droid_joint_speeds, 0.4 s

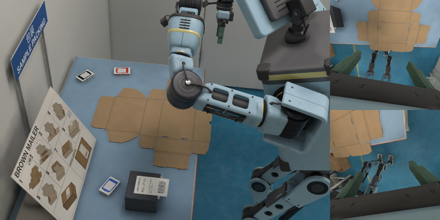R joints 65 81 -40 116 105 -88 20, 384 -370 203, -3 35 -94, 21 -91 -35, 110. L joints 121 15 -68 93 102 -113 83, 431 35 384, 0 0 -100, 0 -100 0, 110. Torso joints 457. Base. Camera 122 1396 1435, 20 -70 -69, -95 -30 3

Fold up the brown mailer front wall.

[0.10, -0.11, -0.14, 0.01, -0.06, 0.03, -0.01, 0.00, 0.00, 0.00, 0.00, 0.00, 0.00, 0.00, 0.00, 0.00, 0.001, 0.000, 0.000, 0.000]
